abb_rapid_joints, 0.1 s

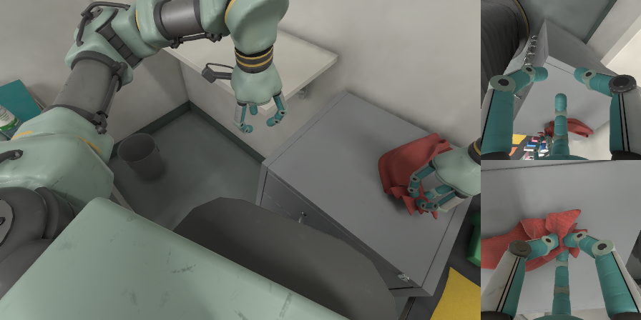R joints 84 54 -82 115 -129 117 77, 433 -264 906, -4 1 -100, -58 81 3, 4, tips 0 -9 147, 10 6 146, -7 6 148. L joints 88 36 -68 125 -136 133 79, 419 133 1001, 14 -5 -99, 76 64 8, 40, tips 0 28 147, 24 -14 147, -24 -14 146. Torso joints 319. Base. Camera 91 28 1342, 51 23 -83, 41 -91 0
T_ROB_R: MoveAbsJ [84.1,53.8,-81.8,115.5,-128.9,117.1,76.7], vmax, fine, tool0;
T_ROB_R: g_MoveTo 3.7;
T_ROB_R: Set_thumb [0.0,-9.1,146.7];
T_ROB_R: Set_index [9.6,6.1,146.0];
T_ROB_R: Set_middle [-6.9,6.0,147.6];
T_ROB_L: MoveAbsJ [88.0,35.9,-67.6,124.8,-136.5,132.8,78.8], vmax, fine, tool0;
T_ROB_L: g_MoveTo 40.0;
T_ROB_L: Set_thumb [0.0,28.2,146.5];
T_ROB_L: Set_index [24.5,-13.8,146.6];
T_ROB_L: Set_middle [-24.0,-13.8,146.5];
Set_torso [319.1];
Set_base [0.0,0.0,0.0];

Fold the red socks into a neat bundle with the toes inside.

T_ROB_R: MoveAbsJ [87.3,46.1,-83.6,97.1,-126.9,121.5,73.9], vmax, fine, tool0;
T_ROB_R: g_MoveTo 40.1;
T_ROB_R: Set_thumb [0.0,22.0,124.6];
T_ROB_R: Set_index [-24.8,-13.8,114.2];
T_ROB_R: Set_middle [29.5,-16.7,110.9];
T_ROB_L: MoveAbsJ [88.0,35.9,-67.6,124.9,-136.5,132.8,78.8], vmax, fine, tool0;
T_ROB_L: g_MoveTo 39.9;
T_ROB_L: Set_thumb [0.0,28.5,146.5];
T_ROB_L: Set_index [24.2,-13.5,146.5];
T_ROB_L: Set_middle [-24.1,-13.6,146.4];
